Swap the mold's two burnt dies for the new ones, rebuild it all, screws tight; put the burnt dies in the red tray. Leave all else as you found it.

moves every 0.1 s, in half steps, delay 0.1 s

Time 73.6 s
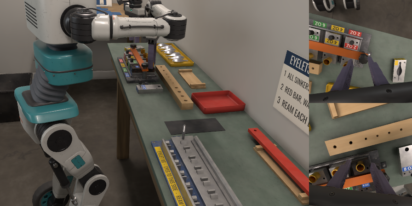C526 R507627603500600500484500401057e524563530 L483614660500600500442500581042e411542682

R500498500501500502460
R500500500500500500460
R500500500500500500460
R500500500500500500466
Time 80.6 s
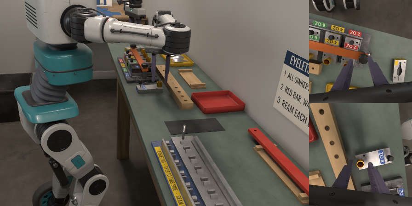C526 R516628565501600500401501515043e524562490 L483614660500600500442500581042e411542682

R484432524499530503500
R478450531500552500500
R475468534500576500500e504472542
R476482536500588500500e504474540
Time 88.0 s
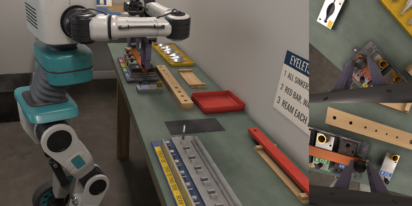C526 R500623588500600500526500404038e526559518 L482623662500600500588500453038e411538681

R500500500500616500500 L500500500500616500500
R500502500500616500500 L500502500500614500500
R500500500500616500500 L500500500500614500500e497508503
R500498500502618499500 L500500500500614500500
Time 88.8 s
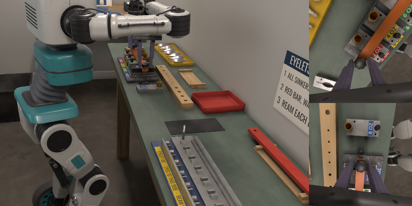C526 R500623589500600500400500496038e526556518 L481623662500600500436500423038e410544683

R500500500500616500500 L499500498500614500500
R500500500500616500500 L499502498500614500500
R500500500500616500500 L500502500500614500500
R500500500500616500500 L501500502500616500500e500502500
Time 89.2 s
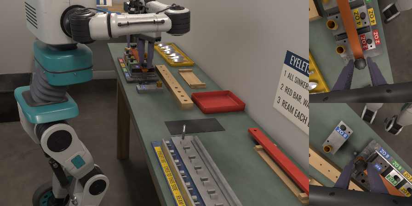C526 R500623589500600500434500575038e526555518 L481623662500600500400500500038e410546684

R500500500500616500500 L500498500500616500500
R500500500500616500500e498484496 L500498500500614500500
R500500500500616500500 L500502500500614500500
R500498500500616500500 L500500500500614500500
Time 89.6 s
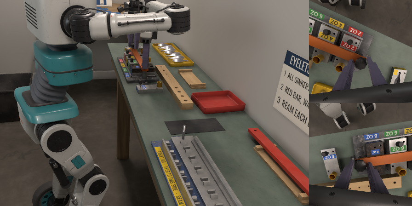C526 R500623589500600500517500599038e526553518 L481623662500600500437500578038e410548684

R500500500500608500500 L500500500500606500500e504506500
R500500500500566500500 L500500500500566500500
R500500500500522500500 L500500500500524500500
hold
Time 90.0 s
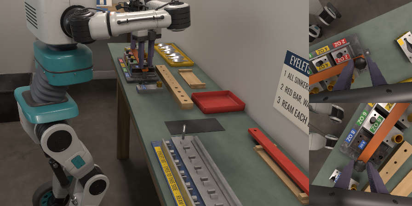C526 R500623589500600501578500562038e525551518 L482623662500600500504500600038e410550684

hold
R500500500500500500462 L500500500500498500462
R500500500500490500500 L500500500500490500500
R500500500500448500500 L500500500500450500500
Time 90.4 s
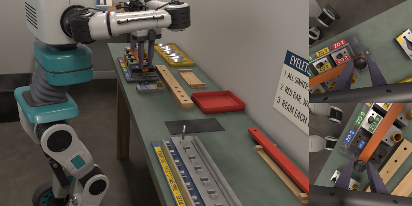C526 R500623589500600500579500561035e525551518 L481623662500600500505500600038e410550684

R503500501500406500500 L500500500500406500500
R503500501500388500500 L500500500500388500500e501488497
R503500501500384500500 L500500500500386500500
R503500501500382500500 L500500500500386500500
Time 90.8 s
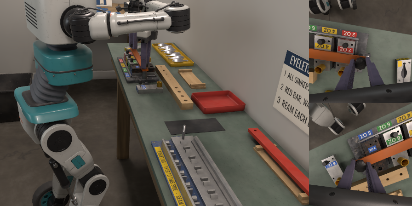C526 R499623588499600500521500598031e526553518 L481623662500600500440500580031e410548684

R503500501502382499500 L500500500500384500500e503490497
R503500501502382499500 L500500500500384500500
R503500501500384500500 L500500500500384500500
R503500501500384500500 L500500500500384500500e503490497
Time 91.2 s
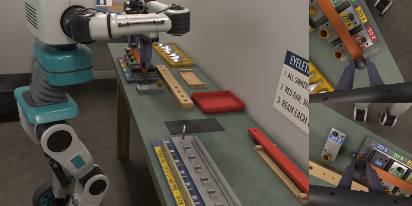C526 R499623588499600500436500577030e526555518 L482623662500600500400500504031e410547684

R503500501502382499500 L500500500500386500500
R503500501502382499500e499500498 L498500501500386500500e498484496
R502500499500384500500 L498500501500384500500
R502500499500384500500 L498500501500384500500
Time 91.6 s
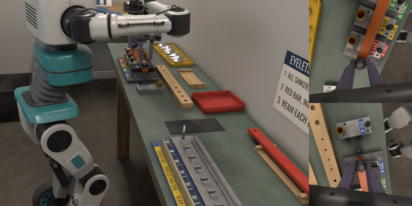C526 R499623589500600500400500499030e526556518 L482623662500600500434500425031e410544683

R504500498500382500500 L498500501500386500500
R504500498500382500500 L498500501500386500500e500484496
R504500498500382500500 L498500501500384500500
R504500500500384500500 L498500501500384500500
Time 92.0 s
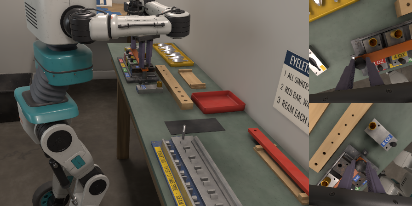C526 R499623589500600500439500421029e526558518 L482623662500600500516500401031e410541682

R504500500500384500500 L497500499500386500500
R504500500500382500500e501498497 L497500499498386501500e503482492
R504500500502382499500 L499500498498384501500
R505500502502384499500 L499500498500384500500
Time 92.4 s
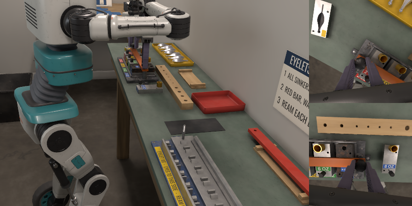C526 R499623588500600500524500403029e526559518 L482623662500600500587500450031e411538681

R505500502502384499500 L499500498500386500500
R505500502502384499500 L499500498498386501500
R503500503502384499500 L499500498498384501500e504480490
R503500503502382499500 L500500500500384500500
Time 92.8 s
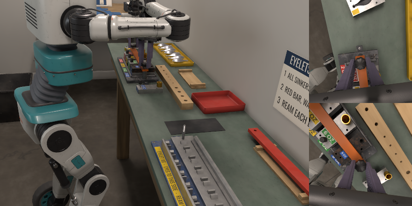C526 R499623588500600500590500457029e526560518 L481623662500600500594500535031e411535680

R503500503502390499500 L500500500500394500500
R503500503502432499500 L500500500500434500500
hold
hold
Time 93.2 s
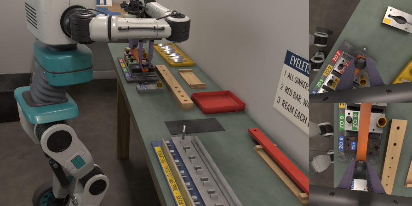C526 R499623588500600500598500519029e526561518 L481623662500600500555500583031e412532678

L500500500500500500500
R500500500500500500500
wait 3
R501500502500500500510 L500500500500500500510
R502500504502510499509 L500500500500510500508
R502500504502550499500 L500500500500550500500
R502500504502594499500 L500500500500592500500
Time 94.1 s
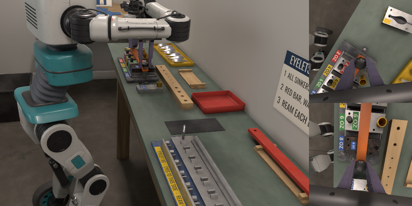C526 R499623588500600500599500517029e526561518 L481623662500600500557500582031e412532678

R502500504500614500500 L500500500500610500500
R500500500500616500500 L500500500500614500500
R500500500500616500500 L500500500500616500500e500516506
R500500500500616500500 L500500500500616500500
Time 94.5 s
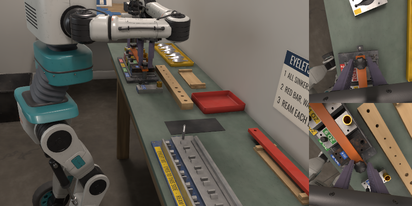C526 R499623589500600500581500441038e526561519 L481623662500600500598500518039e411536680

R500500500500616500500e500492500 L500500500500614500500
R500500500500616500500 L500500500500614500500
R500500500500616500500 L500500500500616500500
R499502498500616500500 L500502500500616500500
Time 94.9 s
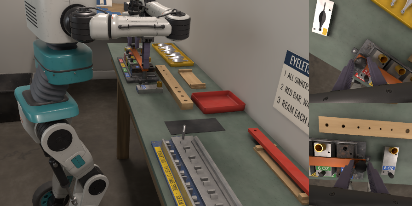C526 R500623589500600500505500400038e526560519 L481623662500600500576500435039e411539681

R500500500502616499500e499490498 L500500500500614500500
R502500499502616499500 L500500500500614500500e496510502
R499498498500616500500 L500498500500614500500
R500498500500616500500 L500498500500614500500
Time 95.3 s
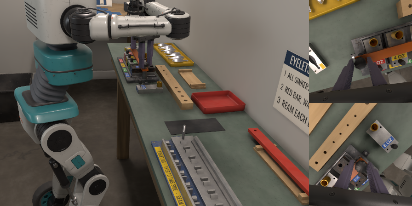C526 R500623589501600500425500433038e526559518 L481623662500600500498500400039e410542682

R501500502500616500500 L500500500498616501500
R500502500501616502500e499490498 L500502500498616501500e499508503
R500500500500616500500 L500500500500614500500
R499498498500616500500 L500500500500614500500
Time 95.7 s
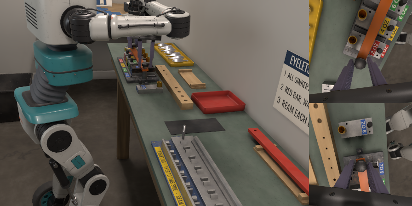C526 R500623589500600500401500516038e526558518 L481623662500600500421500439039e410545683

R498500501500616500500 L500502500500616500500
R500502500500616500500 L500500500500616500500e501508502
R500500500500616500500 L500500500500614500500
R500500500500618500500 L500500500500614500500
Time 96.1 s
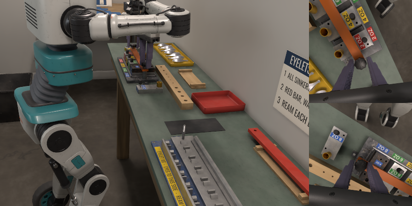C526 R500623589500600500451500587038e526556518 L481623662500600500403500522039e410547684

R500500500500616500500 L500500500500614500500e500502500
R500500500500616500500e498488501 L500500500500616500500
R500500500500616500500 L500500500500616500500
R500500500500608500500 L500500500500606500500
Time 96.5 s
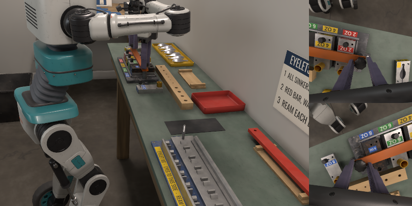C526 R500623588500600500538500593038e526555518 L481623662500600500455500590039e410548684

R500500500500566500500 L500502500500566500500
R500500500500522500500 L500500500
hold
hold
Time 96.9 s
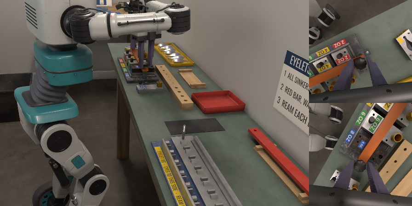C526 R500623589500600501579500562038e526554518 L481623662500600500505500600039e410550685

R500500500500500500462 L500500500500500500462
R500500500500492500500 L500500500500492500500
R500498500500450500500 L500500500500450500500
R503498501500406500500 L500500500500406500500e503488497
R503498501500386500500 L500500500500388500500
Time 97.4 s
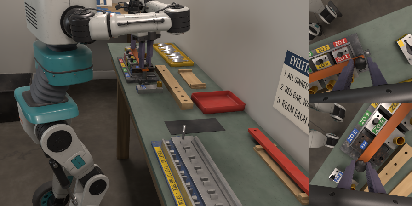C526 R499623588500600500568500574031e526554518 L481623662500600500488500599039e410550684

R503498501500384500500 L500498500500386500500
R503498501500384500500e500498500 L501498502500386500500
R503498501500384500500 L501498502500386500500
R503498501500382500500 L501498502500384500500e501488497
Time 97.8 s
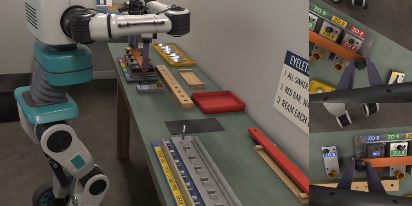C526 R499623588499600500486500599031e526555518 L481623662500600500417500556029e410548684

R503498501502382499500 L501498502500384500500
R503498501502384499500 L501498502500386500500
R503498501502384499500 L499498503500386500500e500484496
R503498501502384499500 L499498503500384500500
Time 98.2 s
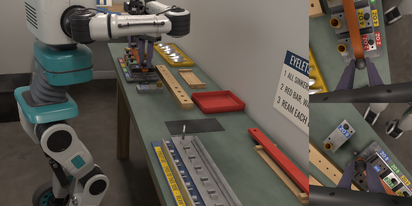C526 R499623588499600499414500551031e526557518 L482623662500600500404500471029e410546684

R503498501502384499500 L498498501500384500500
R503498501500384500500 L498498501500384500500
R503498501500384500500 L498498501500386500500
R503498501500384500500e501500497 L498498501500386500500e500484496
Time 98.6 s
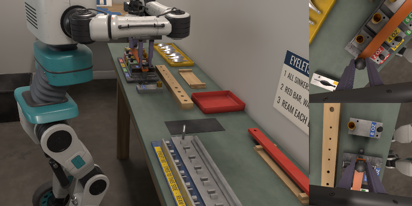C526 R499623588500600499406500465031e526559519 L482623662500600500462500408029e410543683

R503498501500384500500 L498498501500384500500
R503498501500382500500 L497498499500384500500
R503498501500382500500 L497498499500386500500e501482493
R503498501500384500500 L497498499500386500500
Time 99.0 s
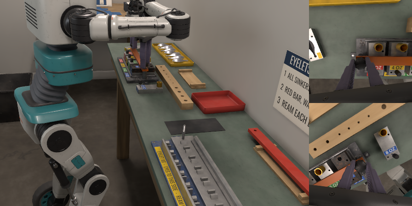C526 R499623588500600500469500405031e526559519 L482623662500600500547500412029e410541682

R503498501500384500500 L497498499500386500500
R503498501500384500500 L499498498500386500500
R503498501500384500500e500500500 L499498498500384500500
R503498501500384500500 L499498498500384500500
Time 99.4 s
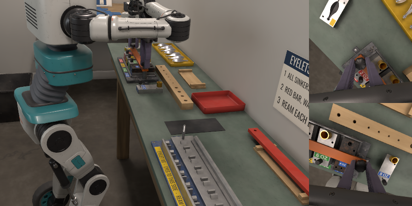C526 R499623588500600500555500416031e526561518 L482623662500600500598500480029e411537681

R503498501500384500500 L499498498500386500500e504478490
R503498501500384500500 L499498498500386500500
R503498501502392499500 L501498497500394500500
R503498501502434499500 L501498497500434500500
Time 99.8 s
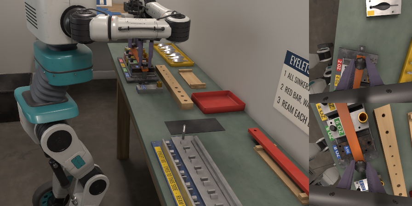C526 R499623588500600500600500490031e526562519 L481623662500600500577500563029e411533679

R503498501500478500500 L502498499500476500500
R503498501500496500500
hold
R503498501502500499510 L502498499500502500510
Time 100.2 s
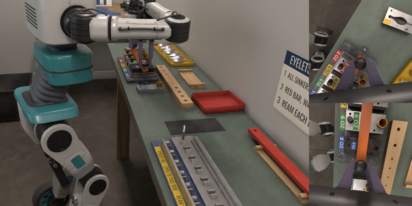C526 R499623588500600500598500520031e526562519 L481623662500600500555500583029e412532678

R503498501502502499508 L502498499500502500509
R503498501500512500500 L502498499500510500500
R503498501500552500500e500492500 L500500500500550500500e498502501
R503498501500594500500 L498502501500592500500
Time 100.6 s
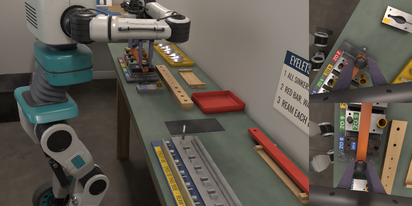C526 R499623588500600500598500517032e526562519 L482622662500600500558500581039e412532678

R500500500500614500500 L498500501500612500500
R500500500500616500500 L500500500500616500500
R500500500500616500500 L500502500500614500500
R500500500500616500500e500494500 L500502500500614500500
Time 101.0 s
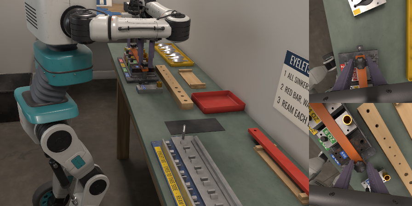C526 R500622589500600500581500442039e526561518 L482622662500600500599500516038e411536680

R498500501500616500500 L500500500500616500500
R498502501500616500500 L500500500500616500500
R500502500500616500500e500492496 L498500501500614500500
R502500499502618499500 L501500502500614500500e496510502
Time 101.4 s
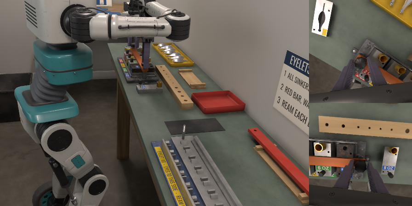C526 R499622589500600500505500400039e526560519 L481623662500600500575500434038e411539682

R499498498500618500500 L500500500500616500500
R500498500500616500500 L502498499500616500500
R500500500500616500500 L500502500500614500500
R500500500500616500500 L498500501500614500500e497508503
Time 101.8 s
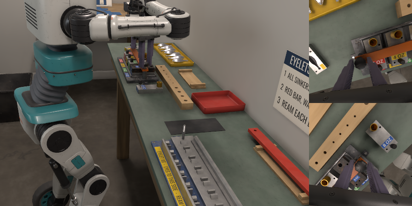C526 R500622588500600500425500434039e526558518 L482622662500600500496500400038e410542682

R500500500500616500500 L499500498500616500500
R500500500500616500500 L500500500500616500500
R500500500500616500500 L500500500500614500500
R500500500500616500500 L500500500500614500500e501506502
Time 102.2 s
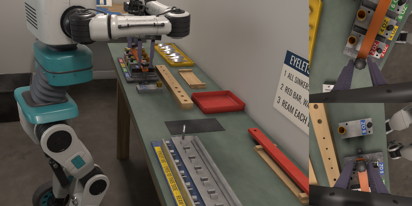C526 R500622588500600499401500517039e526558518 L481623662500600500420500440038e410545683

R500500500500616500500 L500500500498614501500
R500500500500616500500e499490498 L500500500500614500500
R500500500500616500500 L500502500500616500500
R498500501500616500500 L500500500500616500500
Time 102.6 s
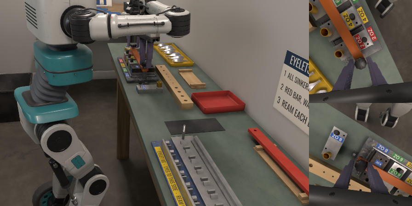C526 R500622588499600500451500587039e526556518 L482622662500600500403500523038e410547684

R500500500500616500500 L500500500500614500500e498502501
R500500500500616500500 L500500500500614500500
R500500500500616500500e498486501 L500500500500616500500
R500500500500608500500 L500500500500608500500
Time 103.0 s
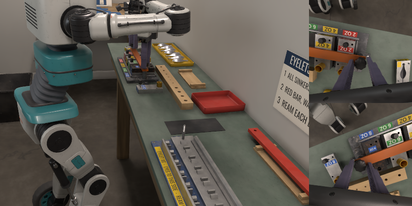C526 R500622589499600500538500593039e526555518 L482622662500600500456501590038e410549684

R500500500498568501500 L500500500500566500500
L500500500502522499500
hold
hold
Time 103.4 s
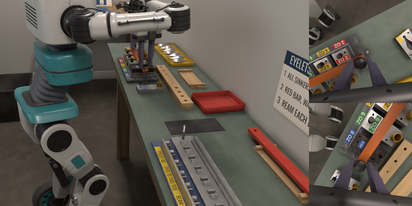C526 R500622589499600500579500561039e526553518 L481623662500600500507500600038e410550685

R500500500500500500462 L500500500500498500462
R500500500500490500500 L500500500500490500500
R500500500500448500500 L500500500500450500500
R503500501502406499500 L500500500500408500500
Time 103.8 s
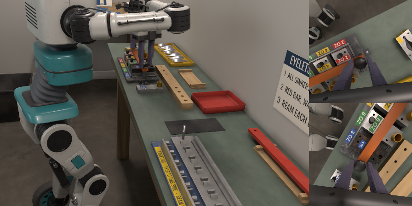C526 R499622588499600500577501564032e526553518 L481622662500600500504500600038e410550684

R501500502502388499500 L500500500498390501500e501490497
R501500502502384499500 L500500500498386501500
R501500502502384499500 L500500500500384500500
R501500502502384499500 L500500500500384500500e501488497
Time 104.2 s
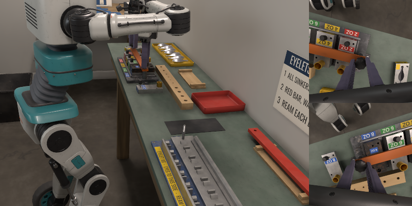C526 R499622588499600499508501600031e526555518 L481622662500600500432500574029e410548684

R503500501502384499500 L500500500500384500500
R503500501502384499500 L500500500500384500500
R503500501501384502500e500502500 L501500502500384500500
R502500499501384502500 L500500500500386500500
